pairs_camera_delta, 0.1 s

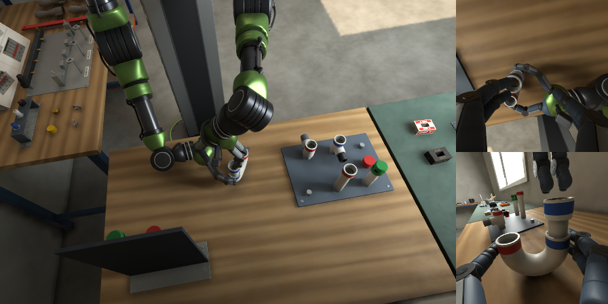R 32 37 854, 93 34 -15, -37 82 -43, 97, tips 0 -56 145, 12 59 146, -12 58 147. L -19 21 765, 3 52 85, -99 -12 11, 66, tips 0 42 145, 12 -40 147, -12 -41 146. Base. Camera 810, -7 -50 -87

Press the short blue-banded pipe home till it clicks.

R: position x=+0 y=+0 z=+1 rotation rx=+0.0 ry=-0.1 rz=+0.1 grip=-15 thumb thumb_x=+0 thumb_y=+42 thumb_z=-5 index index_x=+0 index_y=-37 index_z=-2 middle middle_x=+0 middle_y=-35 middle_z=-2 | L: position x=-5 y=+7 z=+16 rotation rx=+1.9 ry=+0.1 rz=-1.1 grip=+1 thumb thumb_x=+0 thumb_y=+0 thumb_z=+0 index index_x=+0 index_y=+0 index_z=+0 middle middle_x=+0 middle_y=+0 middle_z=+0 | base forward=+0 left=+0 turn_left=+0.0
